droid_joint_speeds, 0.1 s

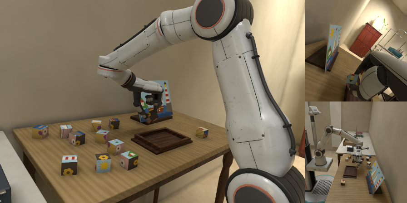R joints 0 20 97 -89 97 88, 606 -215 104, -1 -37 -93, -11 -92 37, 19, tips 22 39 176, 21 95 177, 9 64 89, -14 60 80, -31 59 72. Torso joints 335. Base. Camera -23 416 349, 69 -70 -21, -69 -71 11

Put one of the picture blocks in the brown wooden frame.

[0.03, 0.07, -0.09, 0.01, 0.27, 0.42, 0.98, 0.000, 0.000, 0.000, 0.000, 0.000, 0.000, 0.000, 0.000, 0.000, 0.000, 0.000, 0.000, 0.000, 0.000, 0.000, 0.000, 0.000, 0.000, 0.00]
